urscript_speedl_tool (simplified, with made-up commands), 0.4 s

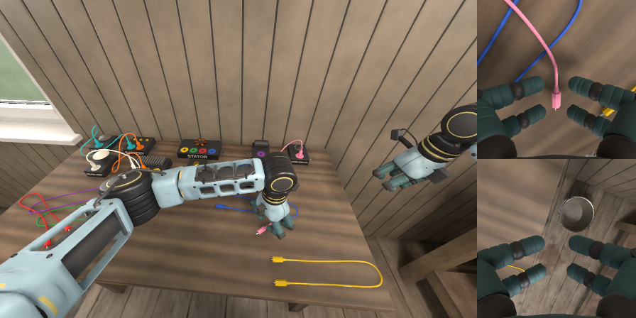R 407 382 314, -5 98 17, 97 0 26, 22, tips 19 -19 109, 19 20 109, -19 19 109, -19 -20 109. L 91 500 266, 3 100 2, 57 -1 -82, 22, tips 19 19 109, 19 -19 109, -19 -20 109, -19 20 109. Base. Camera 528, 0 68 74, 100 0 0

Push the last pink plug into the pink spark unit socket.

right: speedl(in_tool([0.000, 0.000, 0.000, 0.00, 0.00, 0.00]), a=5)
right: rq_move(204)
right: set_thumb([0.000, 0.000, 0.000])
right: set_index([0.000, 0.000, 0.000])
right: set_middle([0.000, 0.000, 0.000])
right: set_ring([0.000, 0.000, 0.000])
left: speedl(in_tool([-0.005, -0.001, 0.066, 0.00, 0.00, 0.00]), a=5)
left: rq_move(205)
left: set_thumb([0.000, 0.000, 0.000])
left: set_index([0.000, 0.000, 0.000])
left: set_middle([0.000, 0.000, 0.000])
left: set_ring([0.000, 0.000, 0.000])
set_base([0.000, 0.000, 0.000])
